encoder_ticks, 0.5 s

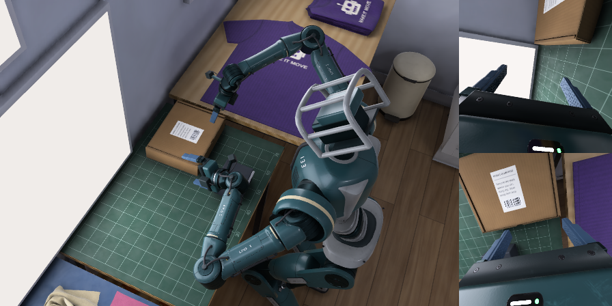R joints 124 31 -125 97 -73 65 52, 519 -155 181, 22 1 -98, 7 -100 1, 103. L joints 57 49 -70 138 9 -80 -18, 477 131 167, 89 -15 -42, -42 7 -91, 110. Torso joints 267. Base. Camera -16 1007 1579, 23 -56 -79, -89 -45 6
3464,2403,626,3152,1222,2790,2639,103,2692,2611,1255,3614,2156,1139,1846,110,267,0,0,2048

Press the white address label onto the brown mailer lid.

3543,2516,610,3323,1194,2811,2694,107,2692,2610,1255,3614,2156,1139,1846,110,267,0,0,2048
